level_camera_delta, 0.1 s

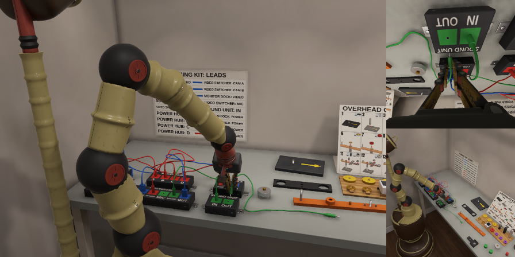R 119 610 1091, 15 87 48, -96 0 29, 11. Base. Camera 1489, -1 33 94, 100 4 0

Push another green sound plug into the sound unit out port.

R497495492500500500497 B500500500
